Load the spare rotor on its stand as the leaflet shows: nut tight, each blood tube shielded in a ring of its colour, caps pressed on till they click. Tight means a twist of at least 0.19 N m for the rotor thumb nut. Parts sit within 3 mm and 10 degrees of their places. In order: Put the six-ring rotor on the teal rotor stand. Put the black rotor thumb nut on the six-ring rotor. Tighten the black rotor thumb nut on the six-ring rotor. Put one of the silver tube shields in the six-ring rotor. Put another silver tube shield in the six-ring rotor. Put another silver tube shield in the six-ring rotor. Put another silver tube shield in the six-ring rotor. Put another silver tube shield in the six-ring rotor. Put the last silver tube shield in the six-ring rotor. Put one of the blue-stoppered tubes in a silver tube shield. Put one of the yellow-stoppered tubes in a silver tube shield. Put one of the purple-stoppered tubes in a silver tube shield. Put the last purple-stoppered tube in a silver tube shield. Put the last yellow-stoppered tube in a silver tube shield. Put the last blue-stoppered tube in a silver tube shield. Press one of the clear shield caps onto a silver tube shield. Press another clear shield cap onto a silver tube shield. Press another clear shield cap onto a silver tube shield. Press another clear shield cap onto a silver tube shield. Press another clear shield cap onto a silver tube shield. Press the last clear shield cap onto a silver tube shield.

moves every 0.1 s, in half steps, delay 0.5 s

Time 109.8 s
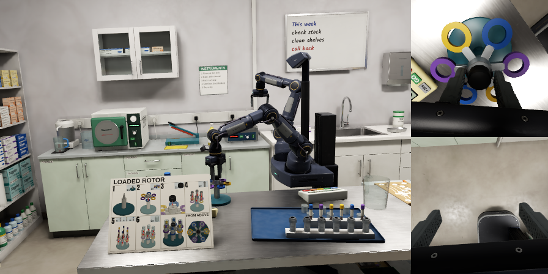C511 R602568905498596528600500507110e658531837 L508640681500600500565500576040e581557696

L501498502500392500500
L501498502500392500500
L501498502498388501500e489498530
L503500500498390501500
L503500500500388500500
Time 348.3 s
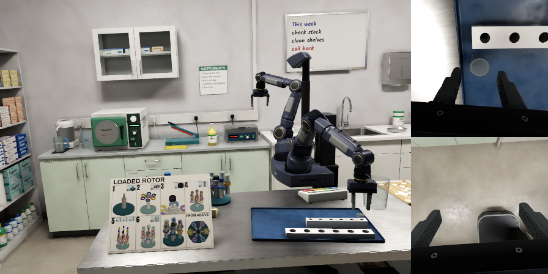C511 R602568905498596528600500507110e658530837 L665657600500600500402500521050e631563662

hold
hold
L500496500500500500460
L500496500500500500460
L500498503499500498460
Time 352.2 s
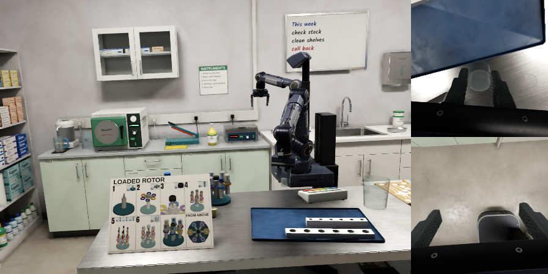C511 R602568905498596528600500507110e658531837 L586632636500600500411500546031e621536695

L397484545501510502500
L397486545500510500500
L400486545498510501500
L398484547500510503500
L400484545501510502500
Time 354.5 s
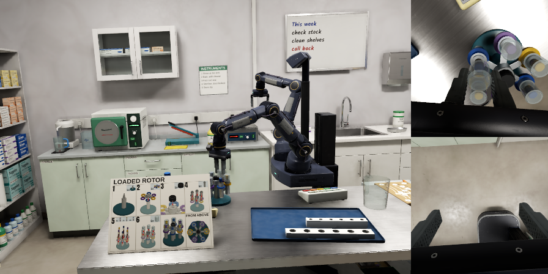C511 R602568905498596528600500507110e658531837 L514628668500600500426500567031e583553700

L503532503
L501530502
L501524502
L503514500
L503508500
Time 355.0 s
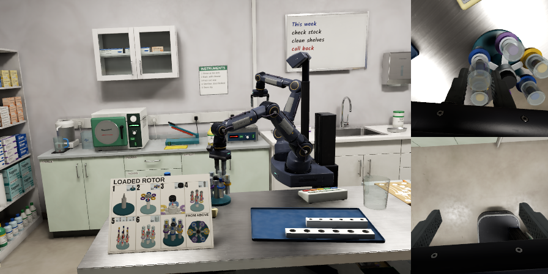C511 R602568905498596528600500507110e658531837 L514629667500600500426500567031e583553699

L503506500
hold
L503500500
hold
hold
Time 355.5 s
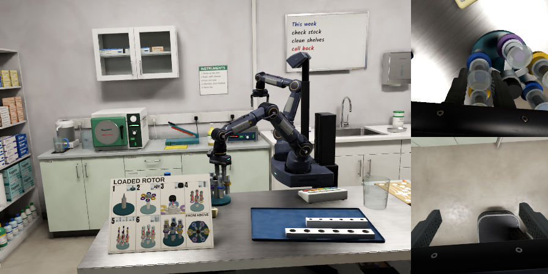C511 R602568905498596528600500507110e658531837 L514637667500600500426500567031e582554699

L500506500
L502514499
L503516500
L503520500
hold
hold
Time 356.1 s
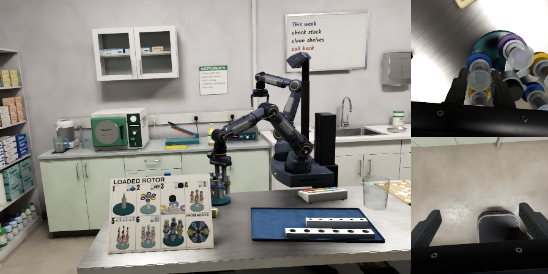C511 R602568905498596528600500507110e658531837 L514638668500600500426500567031e582554699

L503508500
L503500500
L503498500
hold
hold
L503498500500500500513
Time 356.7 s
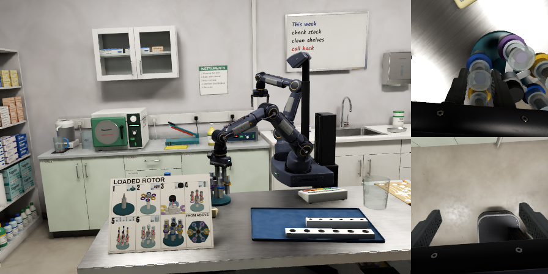C511 R602568906498596527600500507110e658530837 L514638668499600500426499567031e581555699

hold
hold
hold
hold
hold
L502488499
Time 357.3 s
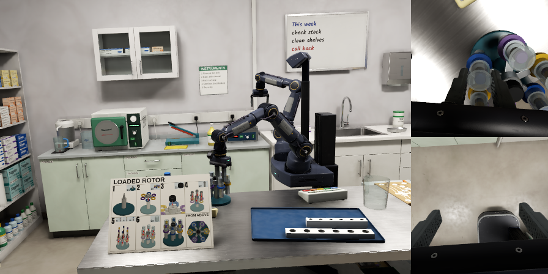C511 R602568905498596528600500507110e658531837 L514638668500600500426500567031e582555699

L502470499
L502446506
L501424517
L502416537500500500540
L505424561500500500540
L504436573499500498540
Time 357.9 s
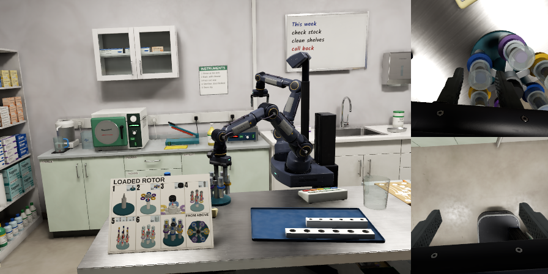C511 R602568905498596528600500507110e658531837 L514637667500600500426500567044e582554699

L504448567499500498540
L504462554500500500540
L504474536501500502540
L502484521502500499531
L503492510502500499500
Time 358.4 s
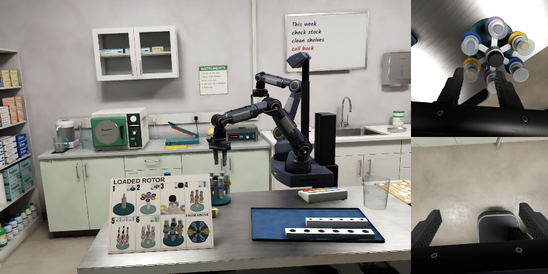C511 R602568905498596528600500507110e658531837 L514618677500600500426500567044e587548703

hold
hold
hold
hold
hold
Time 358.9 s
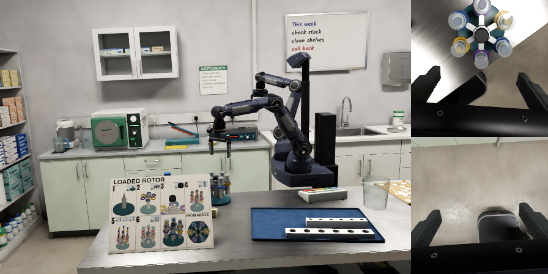C511 R602568906498596528600500507110e658530837 L515610688500600500426500567110e590544708

hold
hold
hold
hold
hold
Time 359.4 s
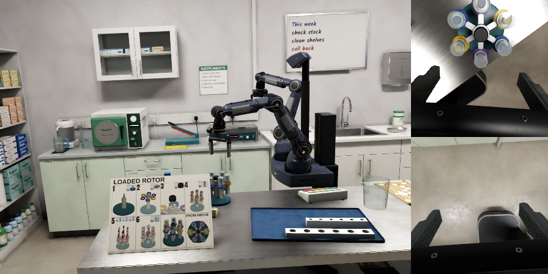C511 R602568905498596528600500507110e658531837 L515610688500600500426500567110e590544708

hold
hold
hold
hold
hold
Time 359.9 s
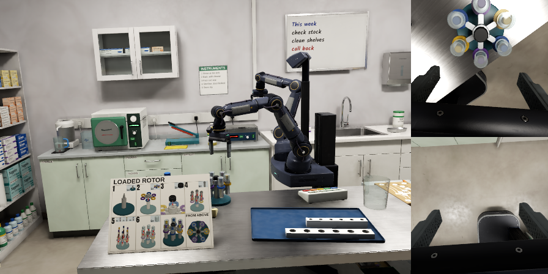C511 R602568905498596528600500507110e658531837 L515610688500600500426500567110e590544708

done
